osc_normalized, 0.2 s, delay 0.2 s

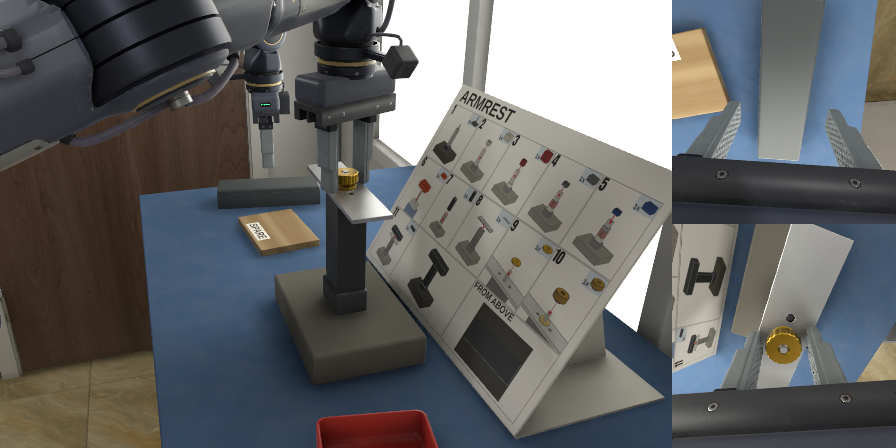R 585 5 211, 0 0 -100, -91 -41 0, 38. L 582 458 95, 0 0 -100, 17 99 0, 76. Base. Camera 368 -645 467, 27 87 -42, 95 -30 0

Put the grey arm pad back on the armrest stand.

[0.000, 0.000, 0.000, 0.000, 0.000, 0.000, 0.99, 0.000, 0.000, 0.000, 0.000, 0.000, 0.000, -0.37, 0.000, 0.000, 0.000]
